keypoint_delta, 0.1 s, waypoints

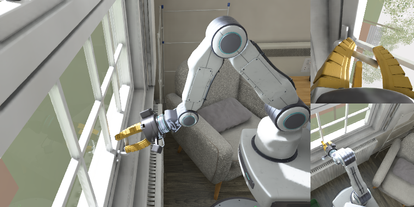R -136 578 603, -91 42 -2, -36 -80 -48, 46. Camera 1614, -2 58 82, 100 4 0

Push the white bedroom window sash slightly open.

R518499496499497498502504502
